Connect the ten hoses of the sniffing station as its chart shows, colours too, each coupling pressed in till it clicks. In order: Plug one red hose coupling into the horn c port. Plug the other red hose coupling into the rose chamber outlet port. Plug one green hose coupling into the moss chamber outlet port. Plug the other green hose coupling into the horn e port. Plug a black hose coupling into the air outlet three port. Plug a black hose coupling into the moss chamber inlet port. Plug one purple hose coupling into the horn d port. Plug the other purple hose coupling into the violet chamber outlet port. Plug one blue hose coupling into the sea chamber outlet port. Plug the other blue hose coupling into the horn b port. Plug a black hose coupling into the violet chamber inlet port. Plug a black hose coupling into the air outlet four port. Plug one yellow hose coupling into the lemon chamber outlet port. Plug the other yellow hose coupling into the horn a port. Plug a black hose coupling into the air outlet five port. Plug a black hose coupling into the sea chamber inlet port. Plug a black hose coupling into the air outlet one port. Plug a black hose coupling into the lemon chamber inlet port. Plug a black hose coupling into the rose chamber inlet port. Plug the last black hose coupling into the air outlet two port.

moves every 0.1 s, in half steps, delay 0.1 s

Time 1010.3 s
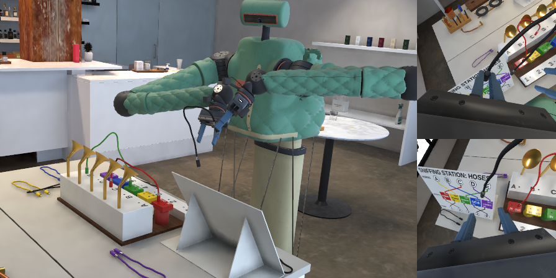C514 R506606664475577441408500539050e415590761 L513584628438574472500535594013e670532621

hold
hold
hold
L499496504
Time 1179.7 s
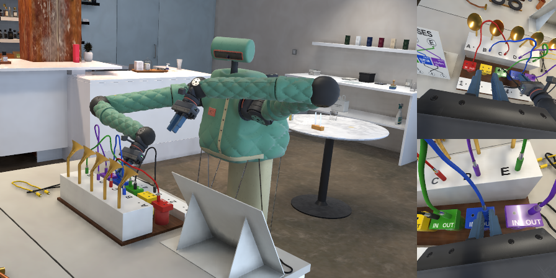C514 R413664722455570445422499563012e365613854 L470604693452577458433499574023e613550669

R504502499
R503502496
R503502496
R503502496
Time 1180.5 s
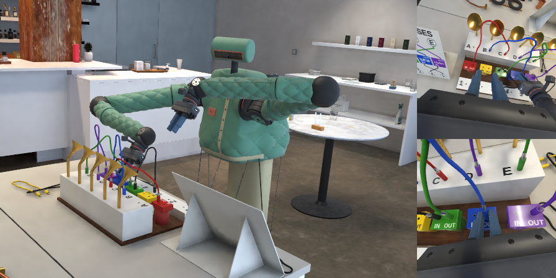C514 R414664721455571445422499563012e365613853 L470604693452577458433499574023e613550669

R499502496
R496504497
R496504497
R496502497
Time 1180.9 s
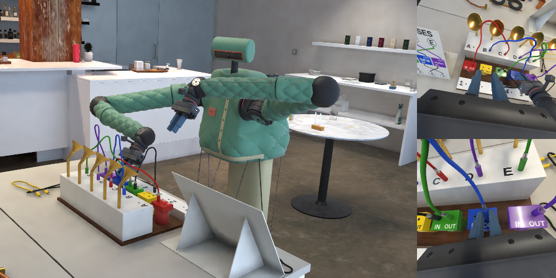C514 R413664721456571445422500563012e365613853 L470604693452577458433499574023e613550669

R498502502
R499502504
R499504504
R499504504500502500500
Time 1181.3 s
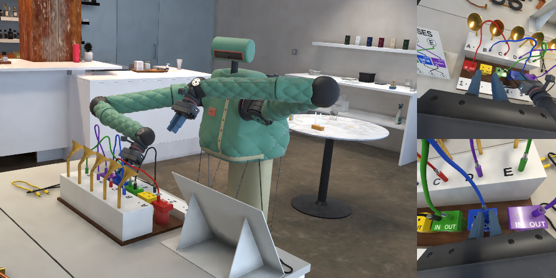C514 R413664720455570445422500563012e365613853 L470604693453577458433499574023e613550669

hold
hold
R496504501
R494504501
R494504503
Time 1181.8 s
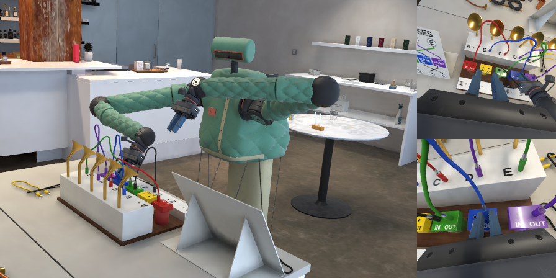C514 R413664720455570445422500563012e365614853 L470604693452577458433499574023e613550669

R492502503
R490504501
R490504501
hold
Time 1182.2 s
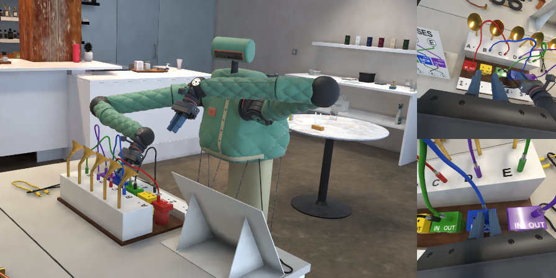C514 R412664720455570445422500563012e365614853 L470604693452577458433499574023e613550669

R494504503
R493504505
hold
R493504505
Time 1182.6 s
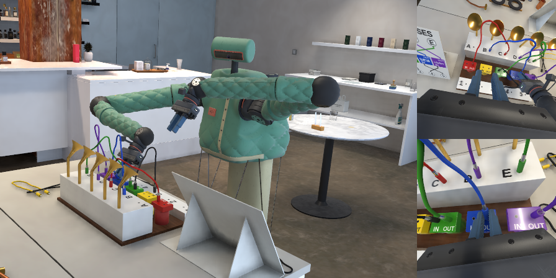C514 R412664720455570445422500563012e365614854 L470604693452577458433499574023e613550669

R493504507
R493504507
R495504507
R497504508
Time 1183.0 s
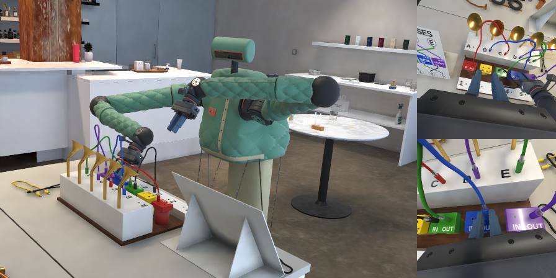C514 R411664721455570444422501563012e365613855 L470604693452577458433499574023e613550669

hold
R499504510
R501504510
R503504510
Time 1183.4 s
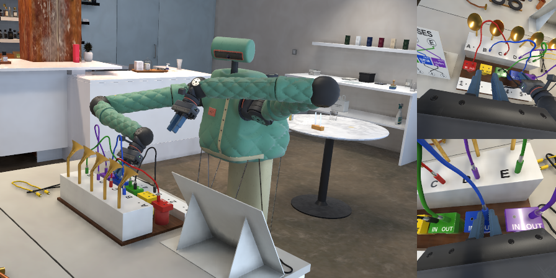C514 R411664721455570444422501563012e364613855 L470604693452577458433499574023e613550669

hold
R503502506
R505504507
R505504505
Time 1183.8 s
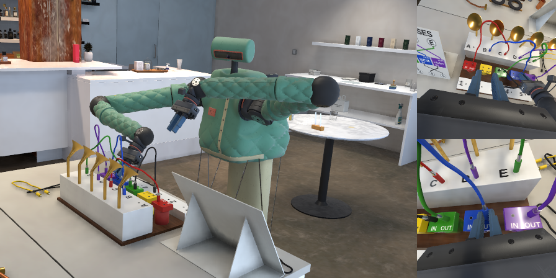C514 R411664722455570445423500563012e364613855 L470604693452577458433499574023e613550669

R507502505
R507502505
R507504505
R508504503
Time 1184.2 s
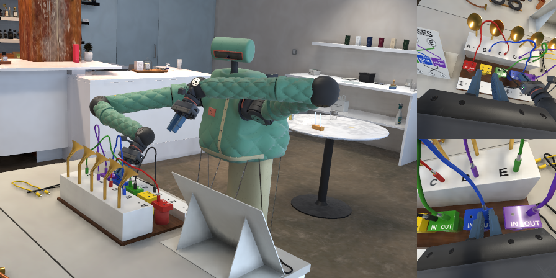C514 R412664722454570445423500563012e365613855 L470604693452577458433499574023e613550669

hold
R506502501
R506502501
hold
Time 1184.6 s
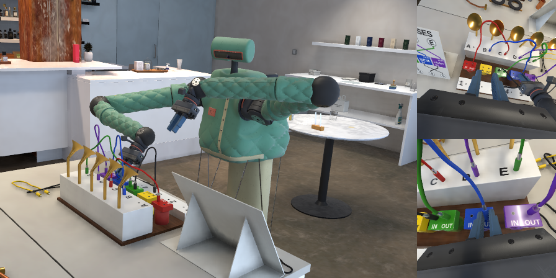C514 R413664723454570445423499564012e365613855 L470604693452577458433499574023e613550669

R506504501
hold
R504502501
R504502501
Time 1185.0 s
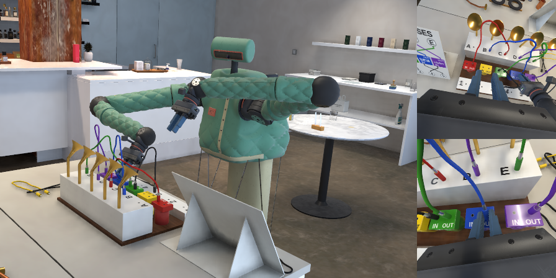C514 R413664722454570445423499564012e365614854 L470604693452577458433499574023e613550669

R506502499
hold
R504504499
R502502498
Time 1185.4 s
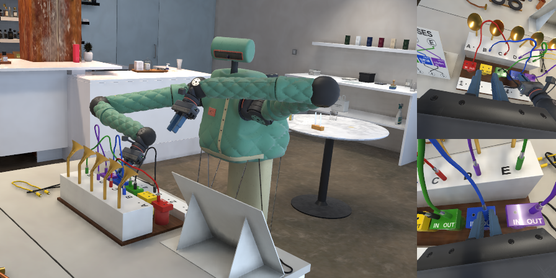C514 R414664722454570445423499563012e365614853 L470604693452577458433499574023e613550669

R500502498
R500504498
R501504496
R501502496
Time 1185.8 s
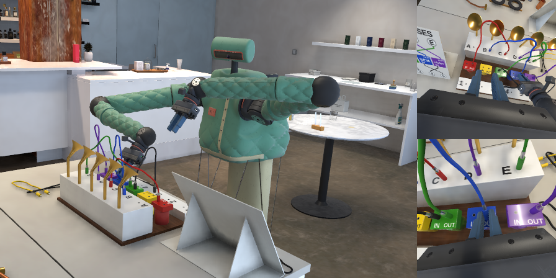C514 R414664722455570445423499563012e365614853 L470604693452577458433499574023e613550669

R501502496
R499504496
R499504496
R498502498
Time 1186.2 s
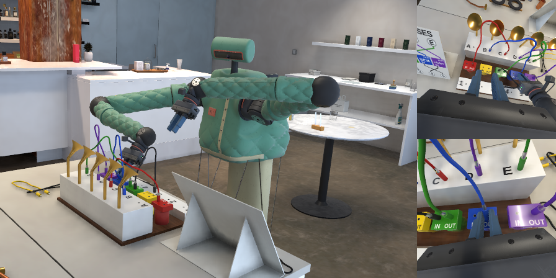C514 R414665721455571445423500563012e365614853 L470604693452577458433499574023e613550669

R496502497
R496502497
R496504497
hold
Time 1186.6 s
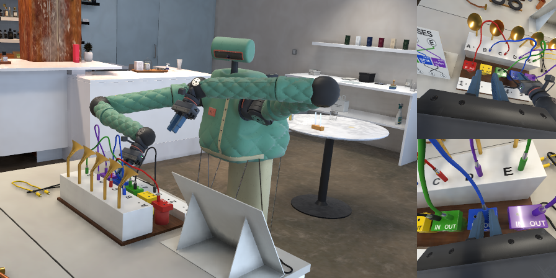C514 R414665720455571445423500563012e365614852 L470604693452577458433499574023e613550669

R496502499
R494504499
R492504497
hold
hold
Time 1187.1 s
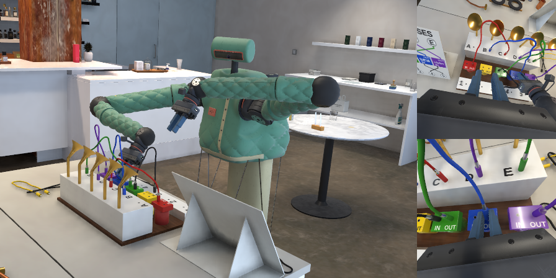C514 R413665720455571445422500563012e365614853 L470604693452577458433499574023e613550669

R496502501
hold
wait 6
R499496504500500500500
R497494506
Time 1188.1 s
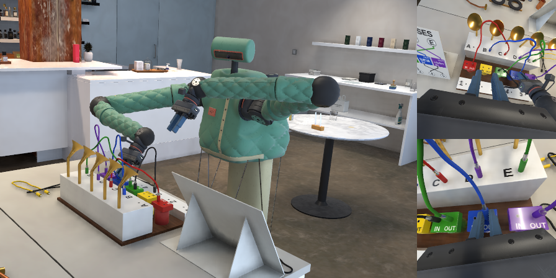C514 R413665720455571445422500563012e365614853 L470604693452577458433499574023e613550669

R497486508500498500500
R499478508500496500500
R501478508
R501484506500498500500
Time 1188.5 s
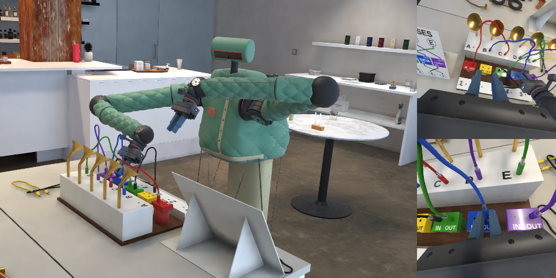C514 R412662721456571444421500562012e364612854 L470604693452577458433499574023e613550669

hold
hold
R499498504
hold
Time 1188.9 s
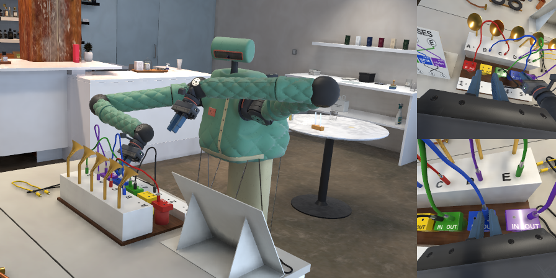C514 R412661721457571444421500561012e364611855 L470604693452577458433499574023e613550669

hold
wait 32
R502498502
R503500505
R505504507500498500500
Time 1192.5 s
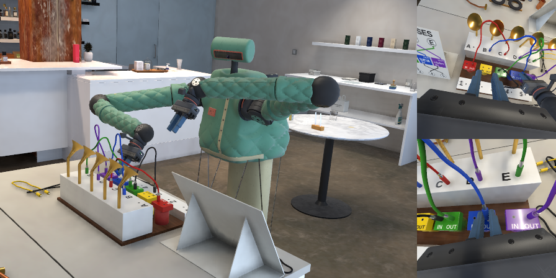C514 R412661721457571444421500561012e364611855 L470604693452577458433499574023e613550669

R505506507
R503508505
R502508502
R500508502
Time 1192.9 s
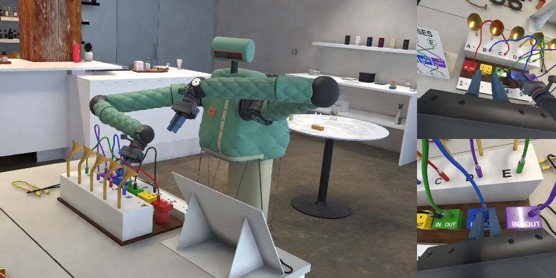C514 R413663722457571444420500561012e364612855 L470604693452577458433499574023e613550669

R500508502
R500508502
R500508502
R500512502
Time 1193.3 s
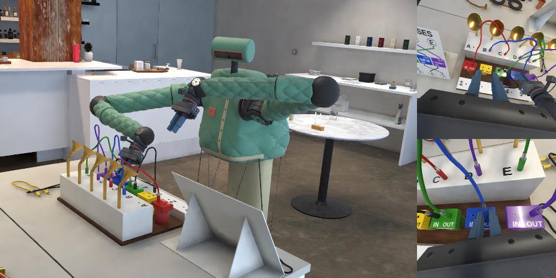C514 R413665722457571444420500561012e364613855 L470604693452577458433499574023e613550669

R500516502
R500518502
R501512504
R501506504
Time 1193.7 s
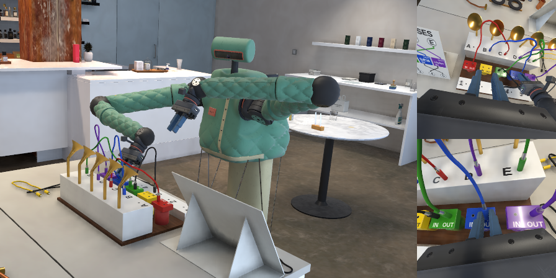C514 R413665722456570443421500561012e365614855 L470604693452577458433499574023e613550669

R501502504
hold
R501504504
L501496504
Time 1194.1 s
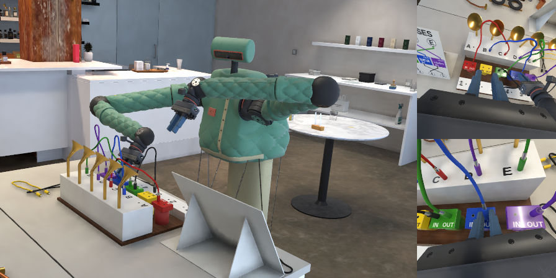C514 R413665722457570444420500561012e364613855 L470604693452577458433499574023e613550669

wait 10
R502504502
R499504504
hold
R499504506
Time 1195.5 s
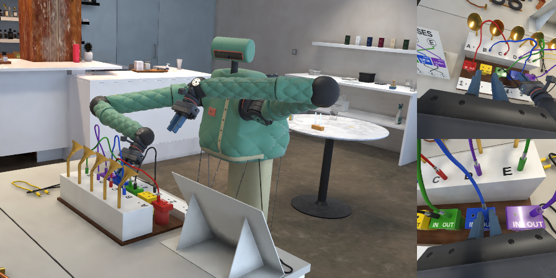C514 R413665722457570443420500561012e365613855 L470604693452577458433499574023e613550669

R501504506
hold
R503502506
R503504505
R504504503
R504502501
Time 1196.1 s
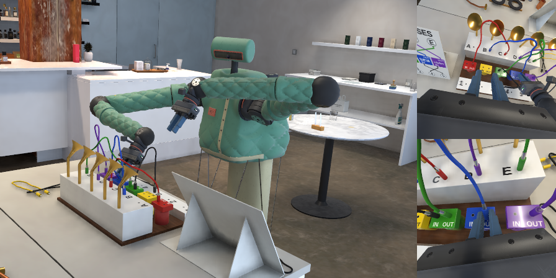C514 R413665722457570443421500561012e364614855 L470604693452577458433499574023e613550669

R502502498
R501504496
hold
R498502500
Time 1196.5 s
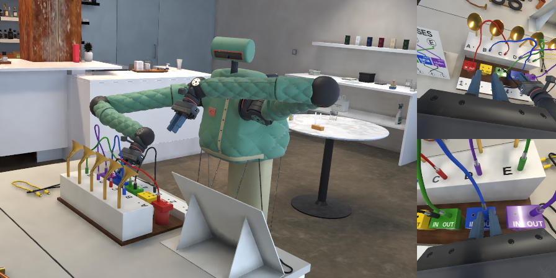C514 R413665722457571444421499561012e365613855 L470604693452577458433499574023e613550669

R496502499
R494504501
R494504503
R493504505
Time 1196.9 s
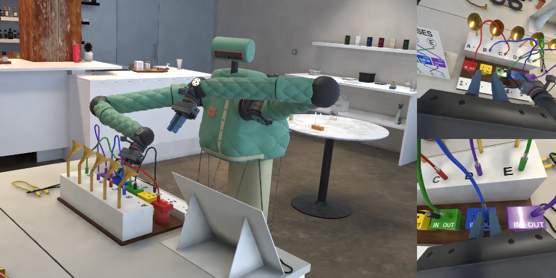C514 R413665721457571444420500560012e365613855 L470604693452577458433499574023e613550669

R493502507
R495504509
R499504510
hold
